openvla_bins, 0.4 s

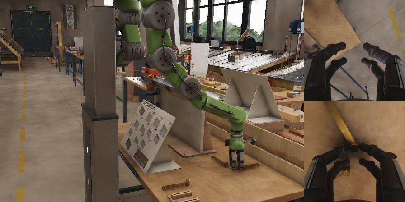R 414 316 1443, 6 97 22, -10 23 -97, 18, tips 18 -17 147, 18 17 147, -18 18 147, -18 -18 147. L -329 -146 1929, -2 98 22, -98 -7 21, 33, tips 19 24 146, 18 -25 147, -18 -24 147, -18 24 147. Base. Camera 647, 2 -97 -22

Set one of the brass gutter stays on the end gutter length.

128 128 128 128 128 128 25 128 129 128 128 128 128 128 123 128 128 133 128 128 128 128 128 128 128 67 128 128 128 128 128 128 128 128 128 128 128 128 128 128 128
